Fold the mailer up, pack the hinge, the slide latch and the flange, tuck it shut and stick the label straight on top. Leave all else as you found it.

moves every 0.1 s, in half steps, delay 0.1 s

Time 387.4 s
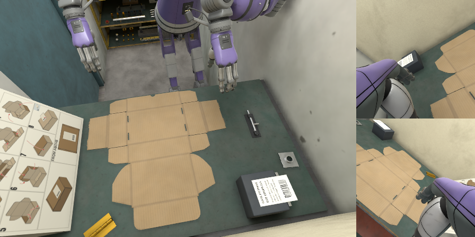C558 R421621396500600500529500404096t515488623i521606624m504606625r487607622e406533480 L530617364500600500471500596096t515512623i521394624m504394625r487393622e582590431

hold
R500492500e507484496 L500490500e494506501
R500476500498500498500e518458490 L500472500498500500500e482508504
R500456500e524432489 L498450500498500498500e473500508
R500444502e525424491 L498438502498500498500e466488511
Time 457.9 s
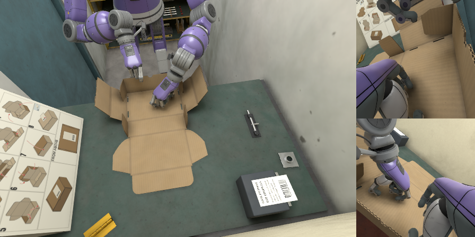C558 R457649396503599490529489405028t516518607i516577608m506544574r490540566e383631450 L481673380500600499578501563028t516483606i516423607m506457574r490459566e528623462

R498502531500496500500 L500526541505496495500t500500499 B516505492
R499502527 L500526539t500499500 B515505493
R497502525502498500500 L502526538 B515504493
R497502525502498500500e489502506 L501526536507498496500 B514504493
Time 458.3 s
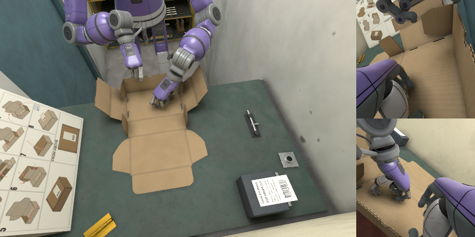C558 R457649396503599490529489405028t516518607i516577608m506544574r490540566e383632448 L481673380500600499578501563027t516482606i516423607m506457574r490459566e533625460

R499502523500496500500 L502526532507496496500t500501500 B513503494
R498502519 L502526528 B511503495
R497500517 L501526526 B509503495
R498502511 L502526522505498495500 B507502496
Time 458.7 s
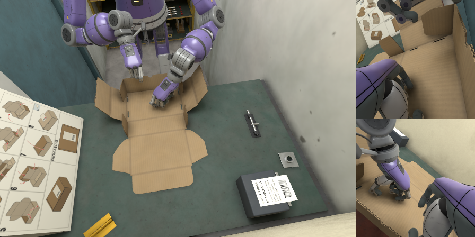C558 R457649396503599489529489405028t516518607i516577608m506544574r490540566e382632446 L480673380500600500578501563027t516482606i516424607m506457574r490459566e537626458

R502502508 L504526518 B505501498
hold
L502526508
R500502498
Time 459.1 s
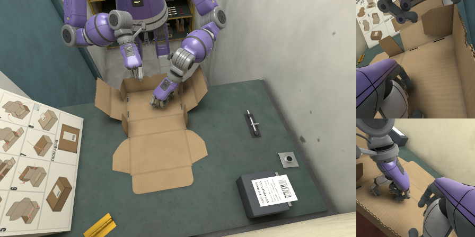C558 R457649396503599490528489405028t516518607i516577608m506544574r490540566e382633446 L480673380500600499578501563027t516482606i516424607m506457574r490459566e538626457

hold
hold
R498500490i500499500 L500500498500500500500
R493490456t501505500i500495500 L498488498
R486478419 L493480497502502498500
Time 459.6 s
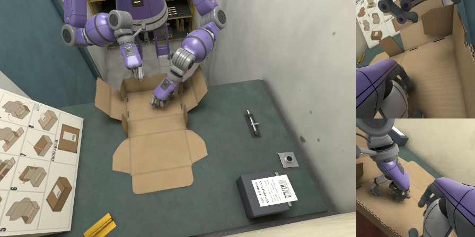C558 R457649395503599490529489405027t516518607i516576608m506544574r490540566e382632445 L480672380499600499578502563030t516483606i515420610m506457574r490459566e538626458

R481470398i501495500 L484490499503508495500i499498500
R479472396 L474504503505514495500i501507497
R479472396t500501500i500498500 L475520505505512497500i502509496
R482474400500496500500t500499500e501460453 L484526503502508498500i501507496
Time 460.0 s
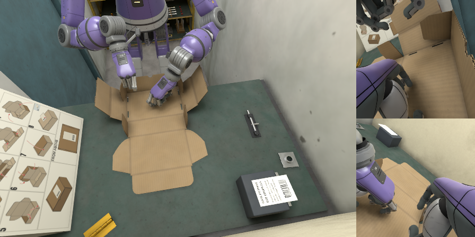C558 R453643375503599490528490405020t516523607i517570608m506544574r490540566e383626435 L477671380502600501582498557030t516483607i515419611m506457574r490459566e536626454

R484484413499484504500i500498499m500500499 L493530504i501503498
R488496431497472507500t500501500i500499500m500499500 L499530504
R490506451496464509500t500502499i500498499m500500499 L501530506
R492510461496462511500t501505499i501496499m500500498r500500498
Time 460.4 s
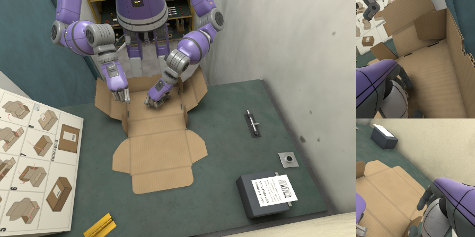C558 R450640358501599490541490409019t516523607i517569607m506543574r490540566e382618427 L475673380502600500583499556027t516483606i516424606m506457574r490459566e534626454

R496512468496462511500t501501500i500501500m500500501r500500501
R496510470498464509500m500500501r500500501 Li500500502
R495510475498464509500
R495512475498464509500
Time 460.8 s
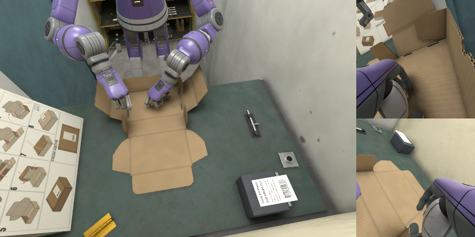C558 R448641352496599487564492424017t517525606i517569607m506543574r490540566e380613424 L475673380502600500583498556027t516483606i516424606m506457574r490459566e534626454

R497512474498464509500 Li499499503
R497512474498462509500
R497510476498462509500
R497510474496464511500 Li499499503
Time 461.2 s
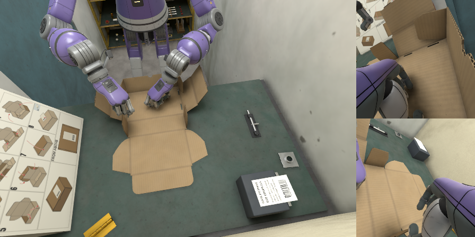C558 R448644348494599484583496444018t517524606i517570607m506543574r490540566e381609420 L475673380502600500583498556027t516483606i516424606m506457574r490459566e534626454

R497514476496464511500 Li499499504
R497516476498464511500 Li499498504
R497522476498464509500 Lt500499500
R497530476498464509500
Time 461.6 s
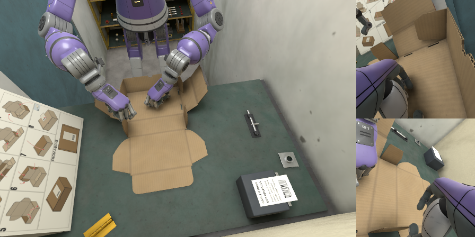C558 R447646343491598480594502467018t517524606i517570607m506543574r490540566e385605416 L475673380502600500583499556027t516483606i516425607m506457574r490459566e534626454

R496548482498470509500 Li499497504
R497562486499478506500
R499564494 Li499496504
R499556496498496502500
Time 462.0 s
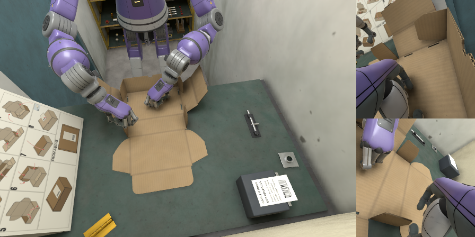C558 R446656340490597478599506485018t517524606i517570607m506543574r490540566e391605415 L475673380501600499583499556026t516482606i516425607m506457574r490459566e534626454

R500536498 Li499495504
Li499495505
Lt501501501i499494505
hold
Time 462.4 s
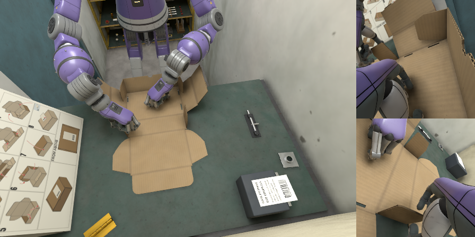C558 R446662340490597477599507486018t517524606i517570607m506543574r490540566e393607416 L475673380501600499583500556026t516482606i516425607m506457574r490459566e534626454

L502530508505500497500
R500502498 Lt500501501i499493505
Rt500505500i500496501
Lt500502501i499492505
Ri500495500 Li498492505
Rt500502500i501494500 Li498491505
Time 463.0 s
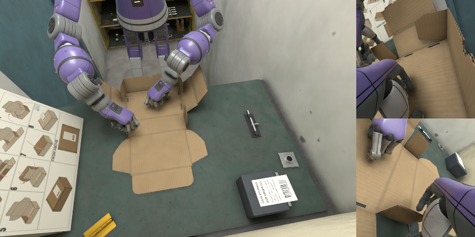C558 R446662340490597477599507486011t517529607i517566608m506543574r490540566e392607416 L475673380501600500583499556026t516482607i516425607m506457574r490459566e534626454

Ri501494500
Rt500501500i501495500 Lt499502500
Rt500502500i500494500 Li498490505
Rt500503500i500494500 Lt500502500
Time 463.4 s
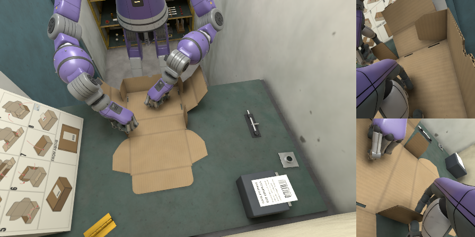C558 R446662340490597477599507486006t517530607i518560608m506543574r490540566e392607416 L475673380501600500583499556026t516482606i516425607m506457574r490459566e534626454

Rt500504500i500494500 Li498489505
Rt500504500i501494500
Rt500504500i501495499 Lt500503501i498488506
Rt500499499i500499499
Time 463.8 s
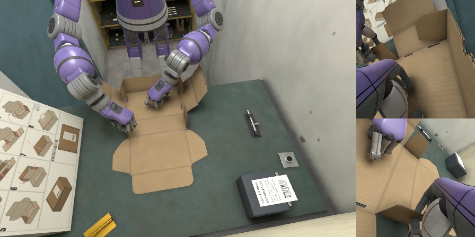C558 R446662340490597477599507486000t517534607i519553609m506543574r490540566e392607416 L475673380501600500583500556026t516482606i516425607m506457574r490459566e534626454

Rt500501498i500498498m500500499r500500499
Rt501505496i501495496m500500497r500500497 Lt501503500i498487505
Rt501508496i501493495
Rt501506497i501494496m500500497r500500497 Lt501504500i498486505
R496496503m500500497r500500497
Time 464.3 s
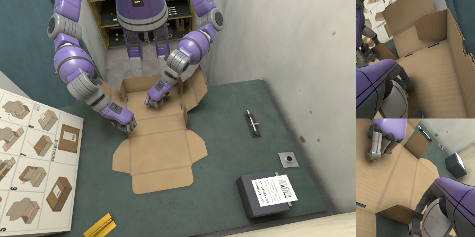C558 R446662340490597477599507486000t517535605i519552607m506544572r490540564e393607416 L475673380501600500583500556026t516482606i516425607m506457574r490459566e534626454

R495488513t501506497m500500497
R492482522t501505498m500500497r500500497
R491482528t500503498i501496498m500500497r500501497 Li498485505
R492484532t501505497i501495497m500500497
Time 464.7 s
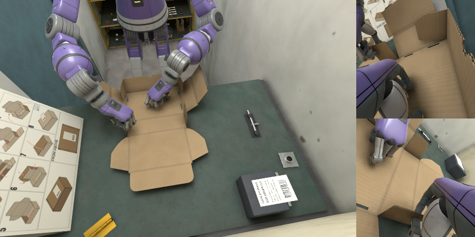C558 R445659343490597476599507486000t517535606i519552607m506544568r490541560e387608418 L475673380500600500583500556026t516482606i516425607m506457574r490459566e535626454

R493486534t501506496i501494496m500500497r500501497
R493492534t502507496i502493495m500500497e464504513 Lt501505501
R493496536t502508495i502492494m500500497r500501498 Li498484505
R493500536m500501498
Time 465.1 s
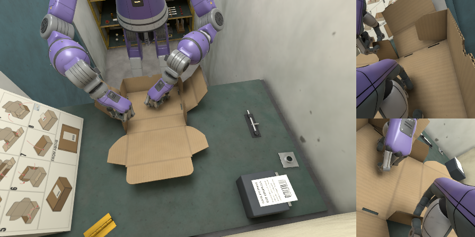C558 R444657350490597476599507486000t517536605i522551607m506544564r490542557e380609421 L475673380500600500583500556026t516482607i516425607m506457574r490459566e535626454

R493504536t503510495i499490495r500501499 Lt501505500
R493508536
R491512537 Lt501506500
R491518537
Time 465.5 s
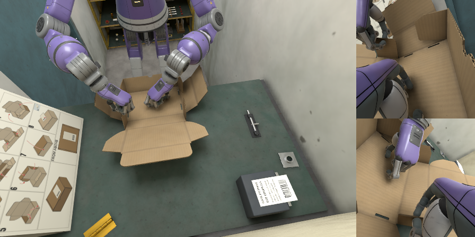C558 R443656357490597476599507486000t516536606i519551607m506545563r490543556e375611425 L475673380501600500583500556026t516482607i516424607m506457574r490459566e534626454

R491524535 Li497485504
R492526532
R493524524
R493524518 Lt502506500
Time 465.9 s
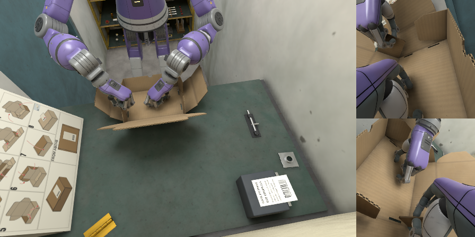C558 R442659364490597476599507486000t516535606i519551607m506545562r490543556e371613428 L475673380501600500583500556027t515482607i516423607m506457574r490459566e534626454

R495524515 Lt501501500i499498502
R497524513 Lt501498499i500503500m500500498r500500498
Lt501495499i501506499m500500497r500500497
Lm500500497
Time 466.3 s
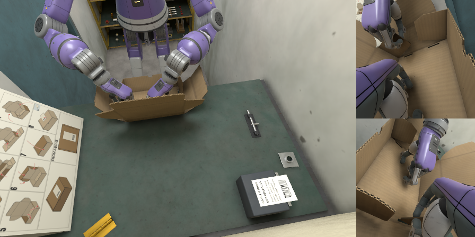C558 R442661367490597476599507486000t516535606i520550607m507546561r490543556e370615430 L475673380501600500583499556027t516482606i516423606m506456573r490459565e534626454

Lm500500497r500500497
Lt501498500i500501501m500500497r500500497
R495514497t505517490i503486490 Lt501500501i499499502m500500497
R496516499t505522485i504482485 Lt501501501m500500497r500499498
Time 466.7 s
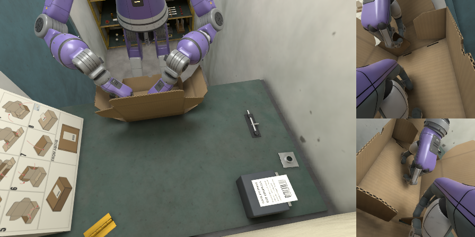C558 R442661367490596476599507486000t516535606i520550607m507546561r490543556e370615430 L475674380502600501583498556023t515479605i517427605m506456569r490459561e534626454

Rt506523485 Li500498502m500500499
R495516497t506524484i505481484 Lt501502501m500500501r500500501
R495516497 Lm500500503r500501502
Lr500501503
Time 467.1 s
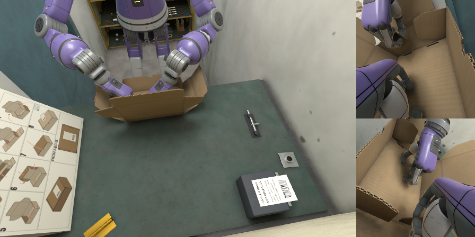C558 R442662367490596476599506486000t516535606i519550607m507546560r490543556e370615430 L475674380502600501583498556022t515480605i517427605m506456568r490459560e534626453

Lm500500502
Li499497503m500500502r500500502
Lt501502501
L501504504
L502466502m500500501r500500501
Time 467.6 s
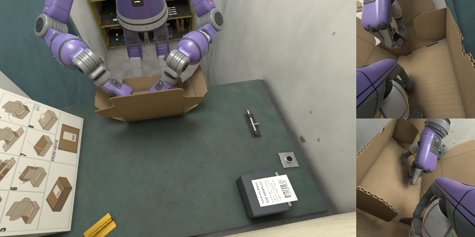C558 R442662367490596476599506486000t516535606i519550607m507546560r490543556e370615430 L475674380502600501583497556023t516480606i517427606m506456572r490460564e534626453

L508426500502504498500
L521402502501510496500t500502500i500498500m500500502r500500502
R495514497 L533416510505518493500i500499500m500500502
L528450509505514493500
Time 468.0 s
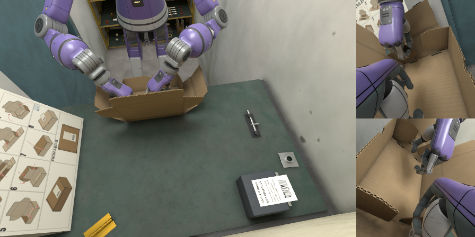C558 R442661367490597476599506486000t516535606i519550607m507546560r490543556e370615430 L479657382505600502586494550027t516483606i516424608m506457573r490460565e539620450

R495516497
hold
Rt507524484i505481486
L500500498500500500500
L504496501500502498500
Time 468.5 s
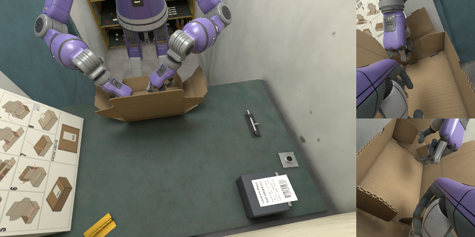C558 R442661367490597476599506486000t516535606i519550607m507546560r490543556e370615430 L481655382507600503588492548028t516483606i516423608m506457574r490460566e541619449

L520482506503510495500
R494518499 L537468513506520491500
L551454518507528486500
L555450521507530484500
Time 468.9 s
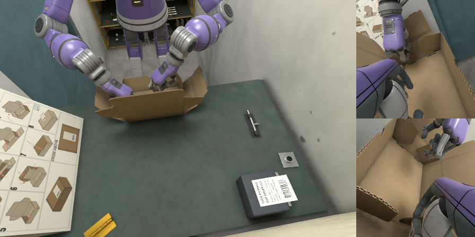C558 R442662367491597476599506486000t516535606i519550607m507546560r490543556e370615430 L486650384512599503591487539028t516483606i516423608m506457574r490460566e544614448

L560446523509532484500
L555450519509528486500
L531472510506516491500
L511492502
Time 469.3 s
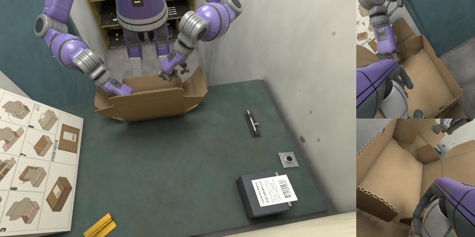C558 R442662367491597476599506486000t516535606i519550607m507546560r490543556e370615430 L498639389523597504595476519028t516483606i516424608m506457574r490460566e549607446

L500502498502502500500
hold
L500502498
Lt501499500i500499500
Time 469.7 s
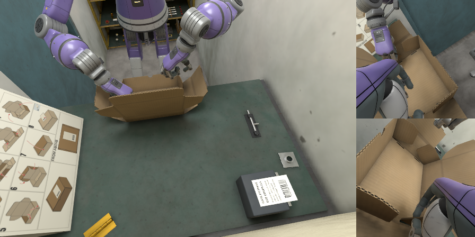C558 R442662367491597476599506486000t516535606i519550607m507546560r490543556e370615430 L498638389524597504595476518028t516483606i516424608m506457574r490460566e549607446

Lt519490504i500488505m499500510r500501503
Lt542471500i501468508m498483538r499498523
Lt550451488i506446497m497436550r496466551
Lt534438472i507448484m499401524r493413540
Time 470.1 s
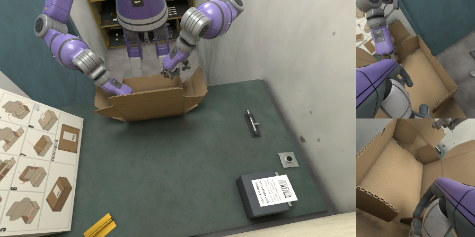C558 R442662367491596476599506486000t516535606i519550607m507546560r490543556e370615430 L498639389524597504595476518025t546467610i516401616m505451600r490461580e549607446

Lt503440466i509468483m500408489r494403510
Lt486459475r496432484
Lt494482485i504499498m501487490r499472482
Rt507525483 Lt497495496i500511508m500506505
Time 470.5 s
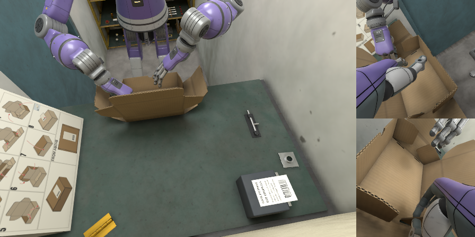C558 R442662367491596476599506486000t516535606i519550607m507546560r490543556e370615430 L498639389524597505595476518031t562400575i526359599m504350605r483362604e549607446

Lt502502502i498533514m500528515r501510506
Lt500504506i497550508m500548511r503537515
Lt502505506i498543497m500551500r503551507
Li499526494m500538492r503546498
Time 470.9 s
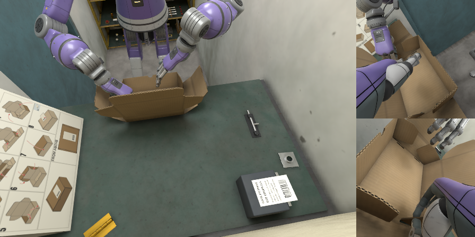C558 R442662367491596476599506486000t516535606i519550607m507546560r490543556e370615430 L498639389524597505595476518000t563401577i524402612m504389620r485383613e549607446

Lt501502502
Li500505498r501511497
Lr500506497
Li500502499
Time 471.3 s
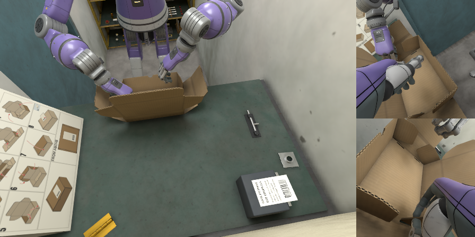C558 R442662367491596476599506486000t516535606i519550607m507546560r490543556e370615430 L498639389524597505595476518000t564404580i523419605m504416612r487419608e549607446

R493520504
R491524508
R492526512
R492524510
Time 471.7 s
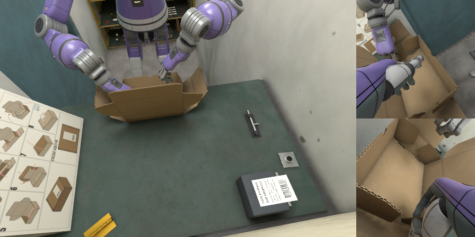C558 R442663368490596475599506486000t516535607i519550608m507546560r490543556e369615431 L498639389524597505595476518000t564404580i523420605m504416612r487422605e549607446

R492524510
R492522510
hold
Rt508525481
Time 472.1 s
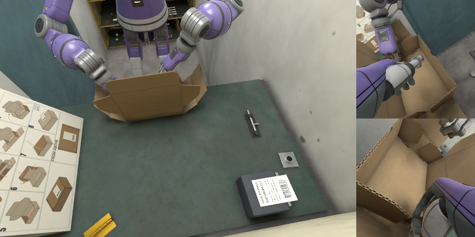C558 R442664370491596474599506486000t516536607i519551609m507546560r490543554e368616433 L498639389524597505595476518000t564404580i523420605m504416612r487422605e549607446

hold
hold
hold
L527514511
R493514506 L551528520
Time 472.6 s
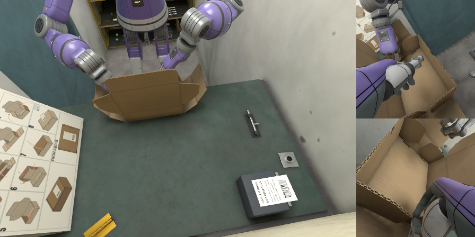C558 R441664370491596474599506486000t517536607i519551609m507546560r490543554e368616433 L500639389524597505595476518000t564404580i523420605m504416612r487422605e550607447

R493516507 L562540524
R495518505 L551544518
R495520503 L531544510
R495522503 L515540503
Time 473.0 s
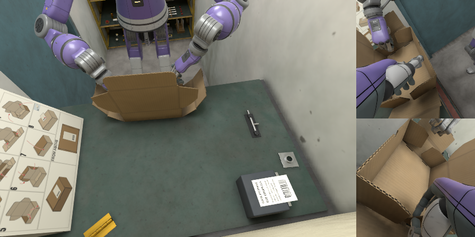C558 R441665371490596475599506486000t517536607i519550609m507546560r490543555e368616433 L510648393524597505595476518000t564404580i523420605m504416612r487422605e556607455

L505532495
L500526492
L499520486
L499520484m501497501
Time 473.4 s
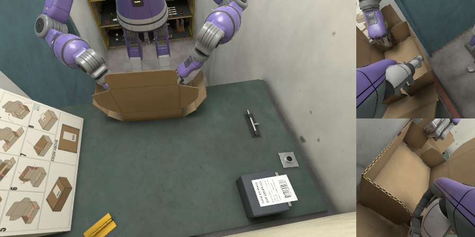C558 R442665371490596474599507487000t518536607i519550609m507546560r490543555e368616433 L511652391523597504595476518000t564404580i523420605m504419610r487422605e555609456

L499522484
Rt505520487i503486489m500500502 L497522486m501495502
Rt502507496i501495497m500500501 L498526490m501495502
Rt500499500i500501500 L497528495i500499501
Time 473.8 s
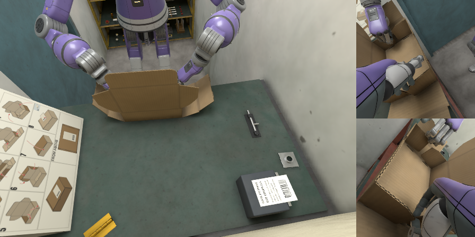C558 R441665371490596474599507487000t517535608i519549609m507546560r490543555e368616433 L511655388523597504596477519000t564404580i523421603m504418610r487422605e553610453

L498526500m501494503
Rt501499499i500503501r500500501
R495512497t501499499i499503501 Li501496503
R495502497t501496499i499508500m500498503r500499504 Lm501494503
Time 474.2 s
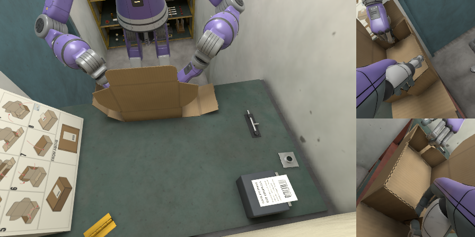C558 R441666372489596475599507486002t517532608i519552609m507546560r490543554e368617433 L510656387522598504596478519000t564404580i523423602m505417610r487422605e552610453

R497466496t501491498i498513499m499498508r500498505 Li501495503m501494504
R499424496t501491498m499497510r500497510
R502396498t500495498m499500510r500499507 Li501494504m501493504
R498394502t500502500r500499506 Li500494504
